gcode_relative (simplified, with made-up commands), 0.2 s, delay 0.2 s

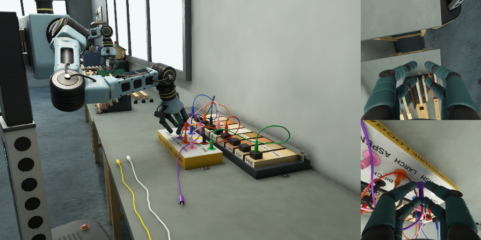R 364 -431 91, 33 15 -93, -42 91 0, 14, tips 19 -15 131, 19 15 131, -19 10 131, -19 -7 130. L 443 364 228, -4 -8 -100, -91 42 0, 14, tips 19 15 131, 19 -15 131, -19 -15 131, -19 15 131. Base. Camera -234 -1320 419, 55 79 -27, 82 -57 -2

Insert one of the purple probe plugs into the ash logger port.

T1 G91 G1 X0.3 Y0.1 Z-1.7 A0.0 B0.0 C0.0 S14.1
T2 G91 G1 X0.0 Y0.0 Z0.0 A0.0 B0.0 C0.0 S13.5
